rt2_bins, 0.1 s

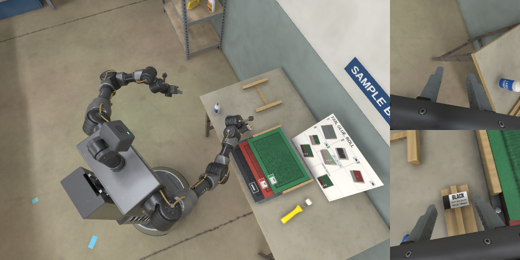R 756 -132 819, 55 -17 -82, -29 -96 0, 64. L 569 329 875, 56 -10 -82, 45 -80 41, 40. Base. Camera 156 -376 2161, 23 30 -92, 75 -66 -3

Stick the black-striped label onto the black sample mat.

0 129 128 127 128 128 128 106 128 128 128 128 128 128 163 128 128 128
